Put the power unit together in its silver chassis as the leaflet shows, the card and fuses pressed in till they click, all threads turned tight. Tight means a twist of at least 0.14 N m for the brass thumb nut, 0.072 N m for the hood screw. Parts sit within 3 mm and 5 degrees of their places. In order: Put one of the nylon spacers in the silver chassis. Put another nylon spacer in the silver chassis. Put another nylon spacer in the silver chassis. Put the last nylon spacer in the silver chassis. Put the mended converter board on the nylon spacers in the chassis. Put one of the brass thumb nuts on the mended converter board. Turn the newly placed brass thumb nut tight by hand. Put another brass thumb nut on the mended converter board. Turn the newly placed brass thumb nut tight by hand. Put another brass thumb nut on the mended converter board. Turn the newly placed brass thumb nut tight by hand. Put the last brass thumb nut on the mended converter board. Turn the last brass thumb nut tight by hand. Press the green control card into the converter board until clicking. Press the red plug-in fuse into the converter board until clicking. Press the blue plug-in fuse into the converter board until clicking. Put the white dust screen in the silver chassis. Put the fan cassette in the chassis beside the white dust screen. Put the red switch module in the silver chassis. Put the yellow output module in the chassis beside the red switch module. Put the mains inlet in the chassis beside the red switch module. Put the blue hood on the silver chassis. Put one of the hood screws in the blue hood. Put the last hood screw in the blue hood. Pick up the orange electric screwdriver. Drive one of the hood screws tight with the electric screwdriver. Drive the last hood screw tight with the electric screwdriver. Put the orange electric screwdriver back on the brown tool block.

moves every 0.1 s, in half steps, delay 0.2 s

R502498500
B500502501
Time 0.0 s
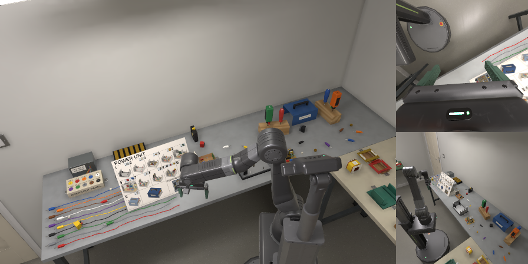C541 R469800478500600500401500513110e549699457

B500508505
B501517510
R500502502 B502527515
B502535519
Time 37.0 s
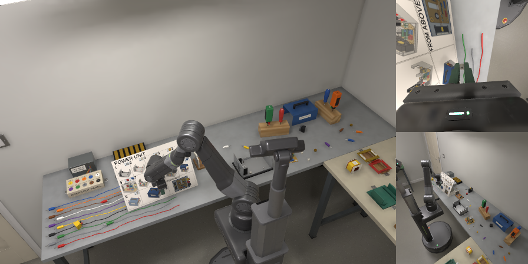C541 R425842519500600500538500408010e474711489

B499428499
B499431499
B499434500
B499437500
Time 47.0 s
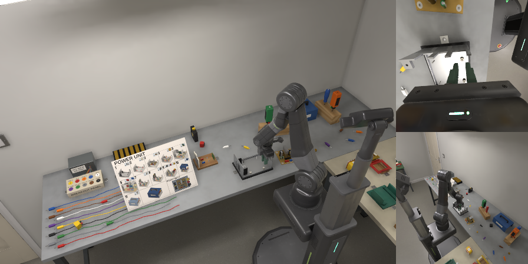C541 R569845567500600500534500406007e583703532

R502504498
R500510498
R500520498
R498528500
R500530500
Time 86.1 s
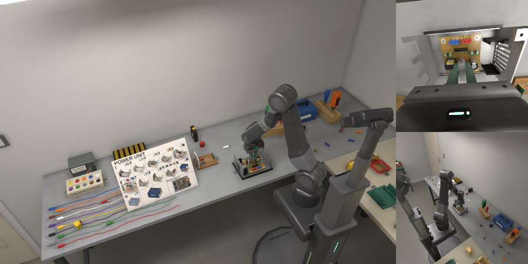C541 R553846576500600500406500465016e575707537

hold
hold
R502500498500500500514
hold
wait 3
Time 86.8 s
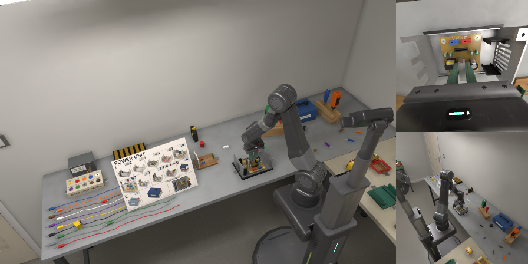C541 R553847576500600500406500465016e575707537

R500500500
R500496500
R500490500
R502482498
R502474498
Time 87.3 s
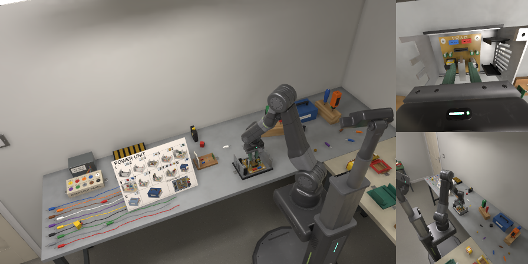C541 R553847576500600500406500465030e575707537

R502474498
R502480500
R502488500
hold
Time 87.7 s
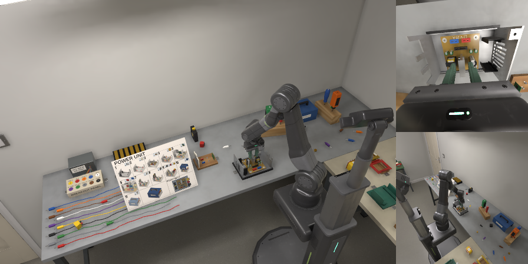C541 R553842576500600500406500465030e578705534

hold
hold
R502488498500500500508
R502476498
R502456498
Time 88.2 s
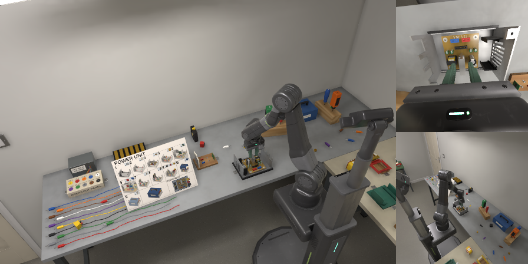C541 R553841577500600500406500465030e579704534

R506444500
R522450504
R544466508
R571486516
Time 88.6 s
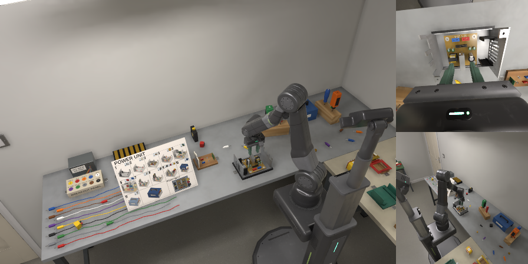C541 R554833576500600500406500465038e585701529

R593500520500498500500
R614508525
R626510526500498500500
R630514527
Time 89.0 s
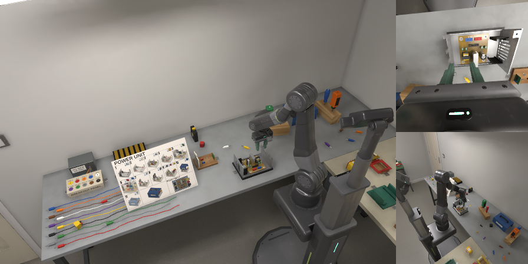C541 R567829579499600500406500465038e593699527

R630520527500498498500
R630526529
R630530529500498498500
R630532529
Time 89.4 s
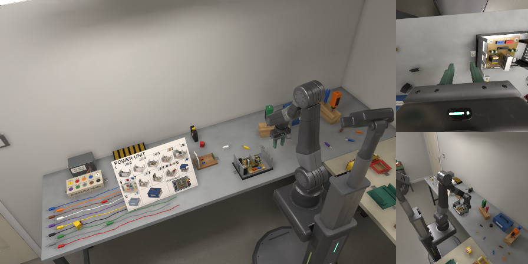C541 R594832585499600500407499464038e601699531

R628532529
R626530526502498498500
R620528526
R608526523500498498500
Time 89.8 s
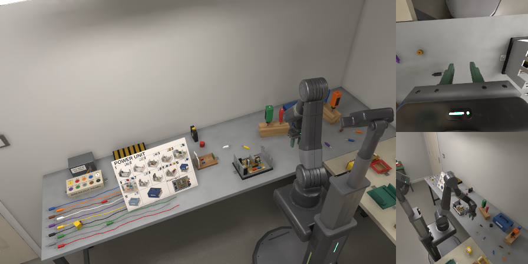C541 R621838591499600499407498463038e610702543

R593524520
R573518516
R557514513
R538508507
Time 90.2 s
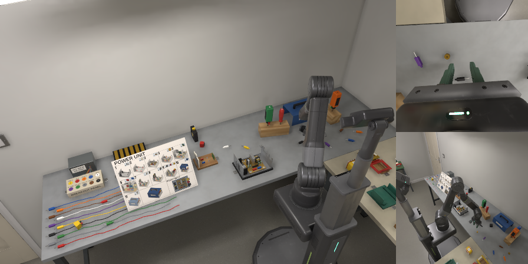C541 R644844596499600499408498462038e621707554

R522504504
R510502501
R502500498
hold
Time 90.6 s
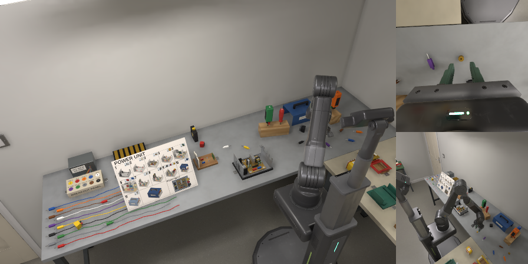C541 R653846598499600500408499462038e626709557

hold
hold
hold
hold
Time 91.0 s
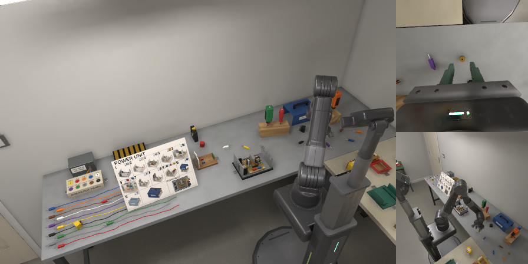C541 R654846598499600500408499462038e627709557

hold
R496500498
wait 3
R498506498500500500492
R498514498
R498528498
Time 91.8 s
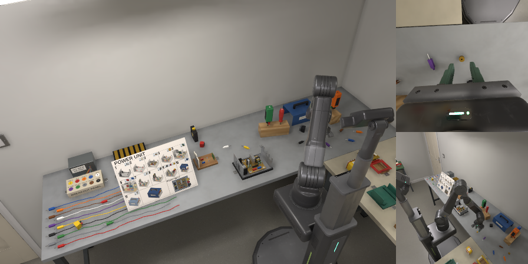C541 R653846598499600500408499462038e626709557

R498540498
R498544498
R498536498
R498524498
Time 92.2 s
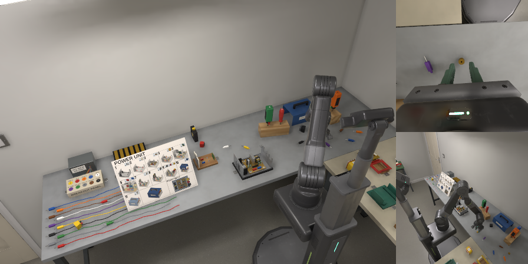C541 R653852598499600499408499462030e628712562

R498514498502500498500
R498506498
hold
hold
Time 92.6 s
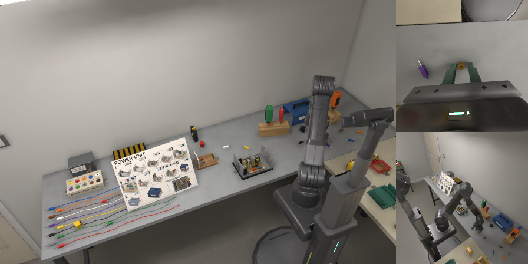C541 R653859598500600500408500462030e629716567

R500500498500500500470
hold
hold
hold
hold
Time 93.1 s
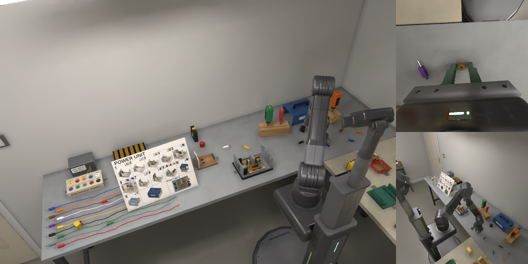C541 R653859598500600500408500462026e629716568

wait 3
R498486498
R498472498
R498452498
R496436498500498500500
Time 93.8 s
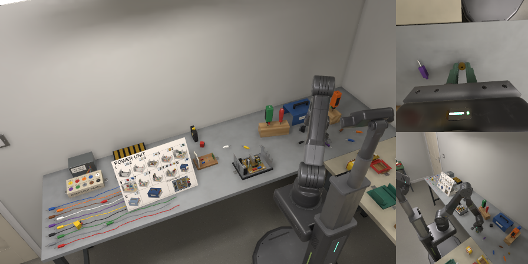C541 R653859598500600500408500462016e629716567

R488430495500494500500
R477436490500490500500
R451454480500478500500
R426470472500464500500
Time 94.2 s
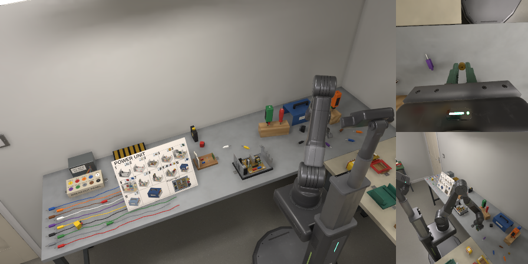C541 R652846598500600500408500460016e626709557

R401476462500452500500
R385476457500446502500
R378474452500442502500
R376472452498440502500
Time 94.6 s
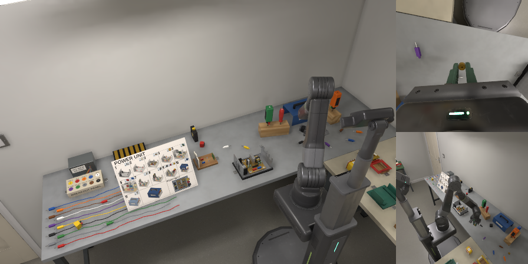C541 R638838593500600500421501439016e617703545

R374472452498438500500
R373474454500438502500
R373474454500438502500
R375476454500440502500
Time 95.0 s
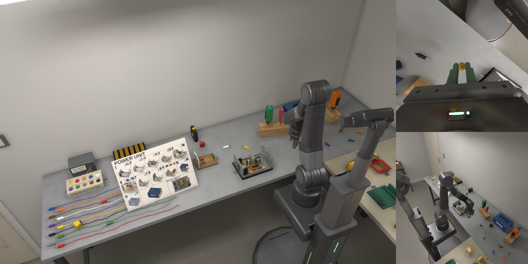C541 R612833583501600500454500411016e607698530

R374480452498438502500
R374484452498438502500
R375488456500440502500
R379492456500442502500
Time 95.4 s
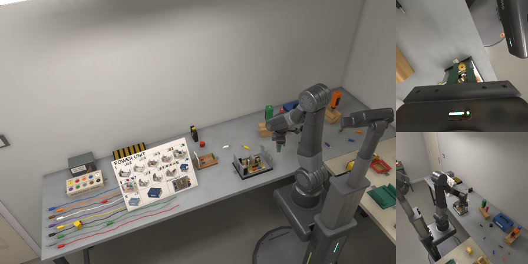C541 R585828573501600500498500400016e603696519

R393496461498448502500
R408498466498456502500
R426506474498466502500
R443516481500474502500
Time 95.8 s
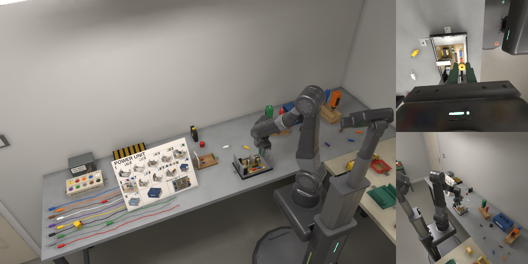C541 R563826564501600501535500406016e597697516

R467540489500484502500
R486562495500492502500
R496574500
R500576500
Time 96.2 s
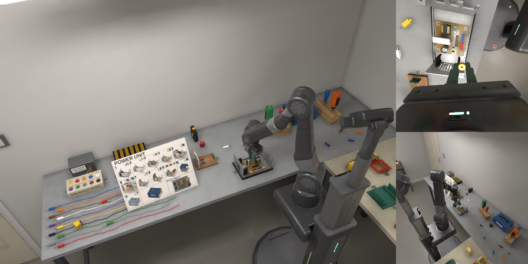C541 R548830559500600500557500418016e588699518

R502568500
R502558500
R502540500
R502522500
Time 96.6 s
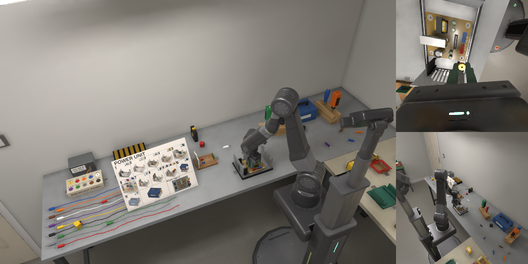C541 R547846559500600500558500418016e573705526

R502508500
hold
hold
hold
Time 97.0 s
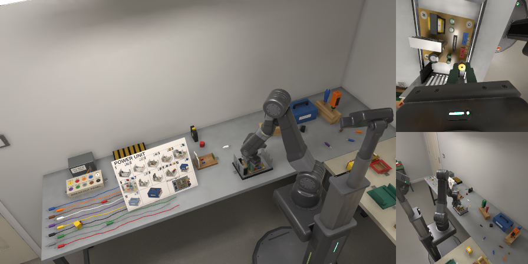C541 R547852559500600500558500418016e568708529

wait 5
R504500500
hold
R504500500
hold
hold
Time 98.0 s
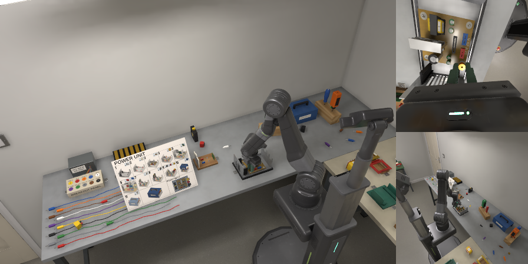C541 R548852559500600500557500418016e568708530

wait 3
R500500500
R500502500
R502504500
R502504500
R502504500
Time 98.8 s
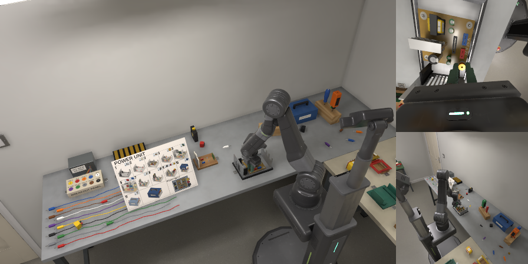C541 R548852559500600500558500418016e567708530

R500504500
hold
R502502500
hold
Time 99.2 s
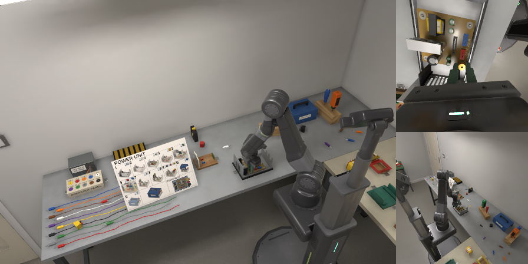C541 R548854559500600500557500418016e566709531

hold
R502502500500514500500
R502502500500530500500
R502502500500544500500
R502502500500552500500
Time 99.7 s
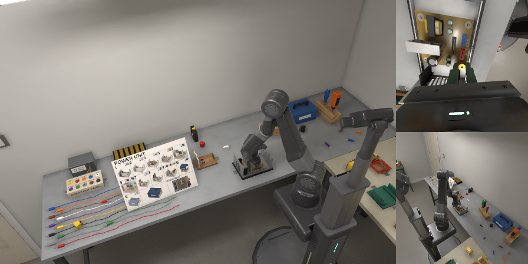C541 R548854559500600500552500414016e566709531

R502502500500550500500
R502502500500538500500
R502502500500522500500
hold
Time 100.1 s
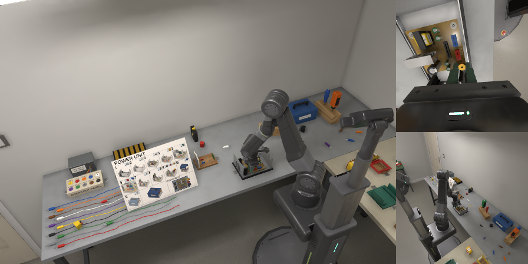C541 R548854559500600500523500403016e566709531

hold
R502502500500500500510
R502502500500500500505
hold
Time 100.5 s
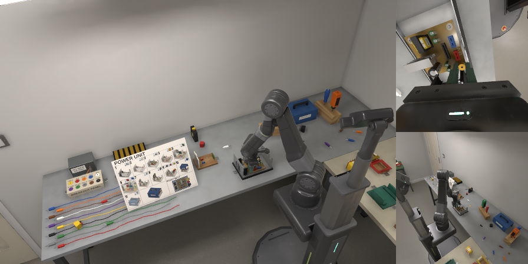C541 R548854559500600500514500401016e566709531

hold
hold
hold
hold
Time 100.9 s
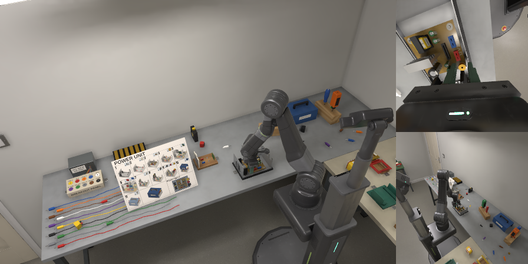C541 R548854559500600500514500401022e566709531

hold
R500490500
R502482500
R502484500
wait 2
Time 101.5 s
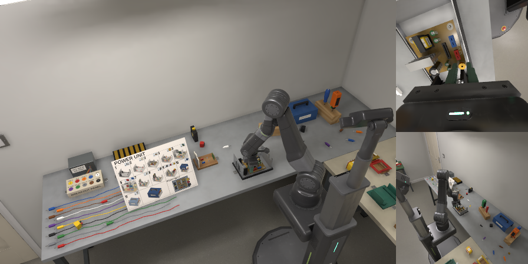C541 R548852559500600500514500401021e567708530

hold
R502500498500500500479
hold
hold
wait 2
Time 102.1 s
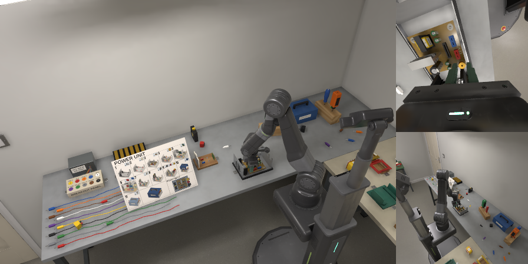C541 R548852559500600500514500401021e568708530

hold
R500498500500486500500
R500498500500460500500
R502500500500442500500
